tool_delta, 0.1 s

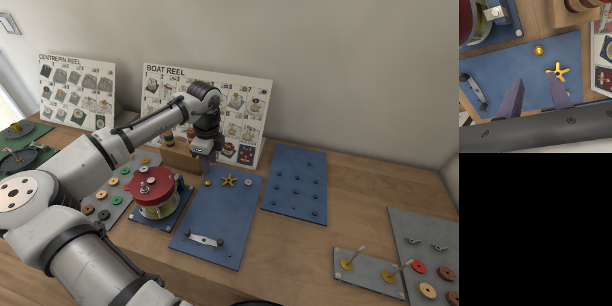R -60 477 462, 0 100 0, 32 0 95, 37. Base. Head 18 43. Camera 603, 0 68 73, 100 0 0

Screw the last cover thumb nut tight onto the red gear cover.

R466517514500500469500 B500500500 E499500
